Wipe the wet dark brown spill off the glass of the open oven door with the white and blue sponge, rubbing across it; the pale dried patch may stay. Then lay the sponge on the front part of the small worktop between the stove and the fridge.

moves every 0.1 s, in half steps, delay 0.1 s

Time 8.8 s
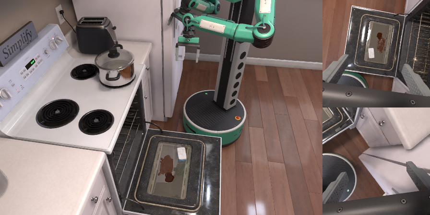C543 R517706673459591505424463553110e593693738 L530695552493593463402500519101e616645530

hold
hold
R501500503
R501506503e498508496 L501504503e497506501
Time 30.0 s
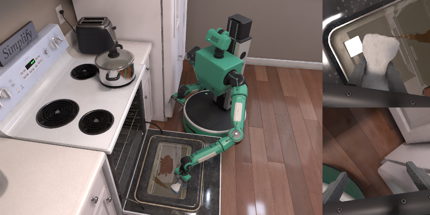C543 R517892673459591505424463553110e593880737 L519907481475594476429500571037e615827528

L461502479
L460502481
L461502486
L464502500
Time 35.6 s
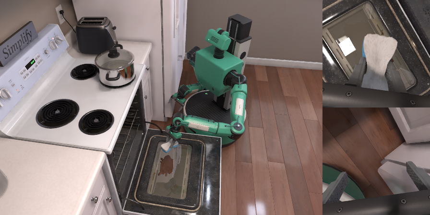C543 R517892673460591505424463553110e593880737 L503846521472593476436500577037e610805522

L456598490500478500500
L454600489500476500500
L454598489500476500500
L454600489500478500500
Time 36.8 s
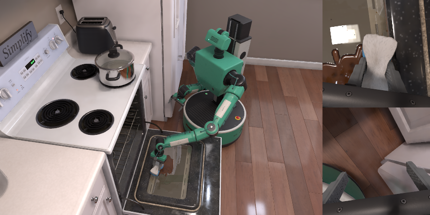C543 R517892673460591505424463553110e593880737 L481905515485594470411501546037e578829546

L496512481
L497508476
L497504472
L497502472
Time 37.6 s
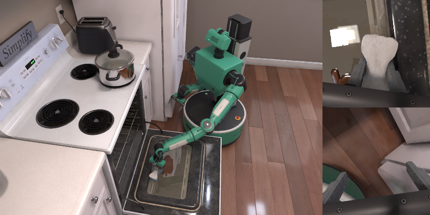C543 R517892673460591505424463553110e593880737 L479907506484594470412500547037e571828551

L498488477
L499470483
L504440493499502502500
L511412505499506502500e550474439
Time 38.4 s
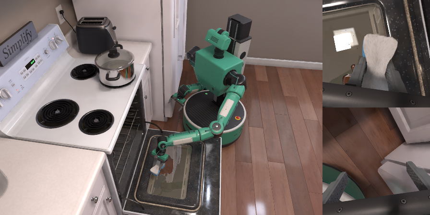C543 R517892673460591505424463553110e593880737 L484883506480593470417500555037e583820538

L549398538500522500500
L549398538500522500500
L549402538500524500500
L549402538498524499500
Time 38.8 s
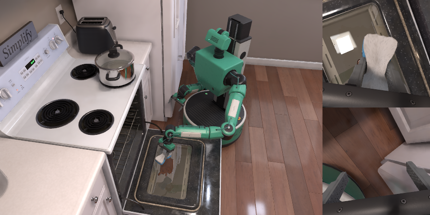C543 R517892673460591505423463553110e593880737 L494862514475593473426500568037e599813528

L548404537498522499500
L544412534500520500500
L534430528500516500500
L523450520500510500500
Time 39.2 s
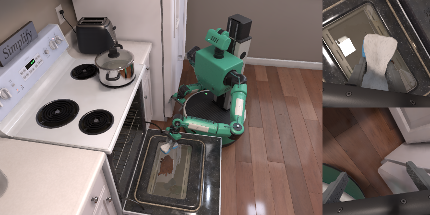C543 R517892673459591505424463553110e593880737 L504843521471593476438500578037e609806523

L511472512500506500500
hold
hold
hold
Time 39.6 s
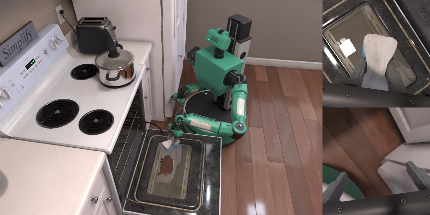C543 R517892673460591505424463553110e593880737 L506838522470593477441500581037e612804521

R502498501 L502496501
R502492501e500492500 L502490501e501488498
R501482503e498482499 L502480501e500478500
R499472502e498474499 L499470502e498470499
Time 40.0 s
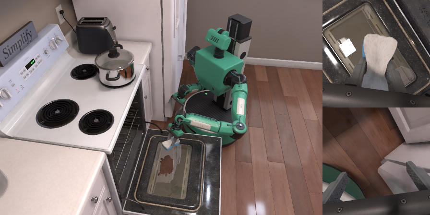C543 R517891673460591505424463553110e593879737 L506837522470593478441500581037e612803521

R500466500e498466499 L499464502e497466501
R500456500e499460497 L501456503e497460501
R502450501e499458494 L501448503e497456501
R501446503e497460493 L501444503e497454501
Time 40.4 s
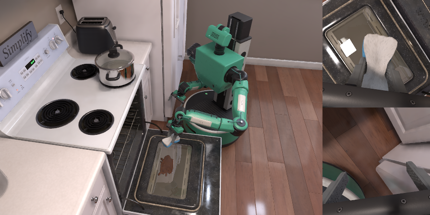C543 R517883673459591505424463553110e593872737 L506829522470593478441500581037e612795521

R499452502e496460495 L499450502e497458501
R500458500e498460499 L500456500e500458500
R500460500e498460499 L502458501e500460500
R502462501e500460500 L502458501e500462500
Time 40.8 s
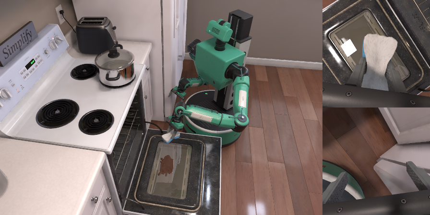C543 R517873673460591505424463553110e592863736 L506819522470593478441500581037e612786521

R501458503e498460499 L501458503e497460501
R501460503e498460499 L501458503e497462501
R500460500e498460499 L501458503e499462502
R500458500e498458499 L500456500e499460502
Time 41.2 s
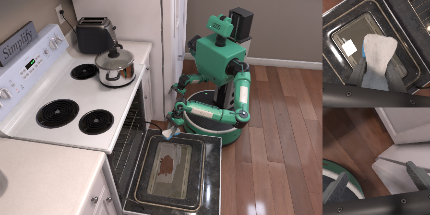C543 R517864673460591505424463553110e592855736 L506810523470593478441500581037e612777521

R500458500e500456500 L500456500e499458502
R501458503e500456500 L501456503e499456502
R501456503e499460497 L501454503e498458499
R499456502e498460496 L501454503e497458501
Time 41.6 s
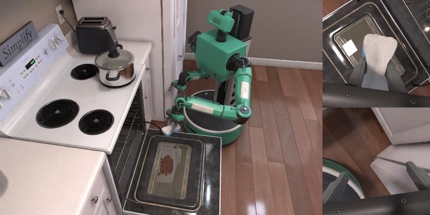C543 R517855673460591505423463553110e592846736 L506801522470593478441500581037e612768521

R500460500e498460499 L501458503e499460502
R502460501e498460499 L501458503e499460502
R502460501e500460500 L502458501e499462502
R501460503e498458499 L502458501e499460502
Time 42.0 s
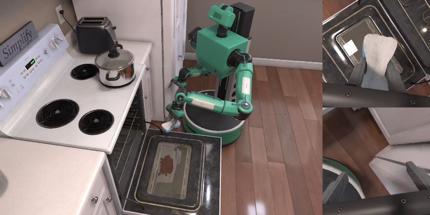C543 R517846673460591505424463553110e592837736 L506792522470593478441500581037e612759521

R499460502e498458499 L499458502e497460501
R499456502e498458499 L499454502e497458501
R500454500e498458496 L501452503e497456501
R502456501e498458499 L502454501e500458500
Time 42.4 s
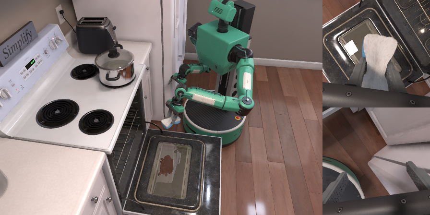C543 R517837673460591505424463553110e592828736 L506783522470593478441500581037e612750521

R502458501e498460499 L501456503e499458502
R501458503e498460499 L501458503e497460501
R501460503e500460500 L501460503e499462502
R501468503e501458503 L501466503e499464502
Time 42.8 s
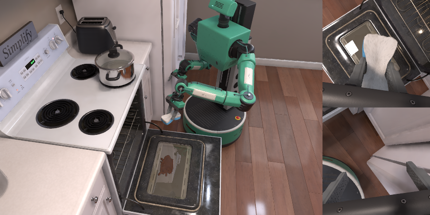C543 R517828673460591505424463553110e592819736 L506775522470593478441500581037e612741521

R500478500e502464504 L501474503e499470502
R500486500e500478500 L501484503e499482502
hold
hold
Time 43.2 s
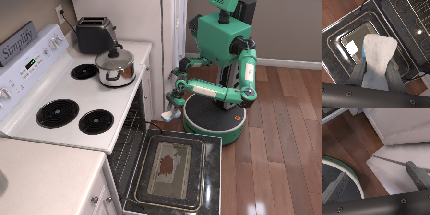C543 R517824673460591505423463553110e593811737 L506770522470593478441500581037e612735521

hold
R501496503
hold
L499492509
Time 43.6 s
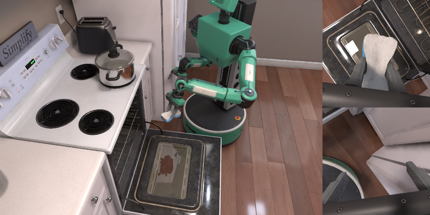C543 R517824673459591505424463553110e593812737 L506770522470593478441500581037e612735521

L496482531500506500500
L491470557500510500500
L487460580500514500500
L485454595500518500500
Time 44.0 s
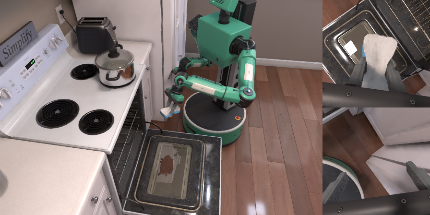C543 R517824673459591505424463553110e593812737 L504766530469593479445500583037e610734522

L482450603500518500500
L482450603500518500500
L482448606500520500500
L484450604500520500500
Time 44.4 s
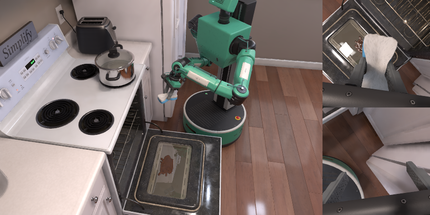C543 R517824673459591505424463553110e593812737 L500757552466593484457500590037e601731524

L485450605500520500500
L484450604500518500500
L484450604500518500500
L484450604500520500500
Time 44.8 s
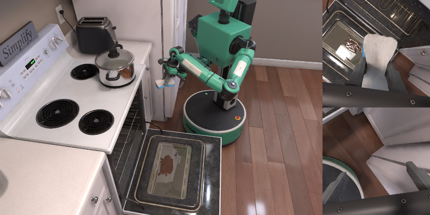C543 R517824673459591505424463553110e593812737 L496746574464593489470500595037e588727529

L484452604500520500500
L482452603501518503500
L480454607502520501500
L474456605500520500500
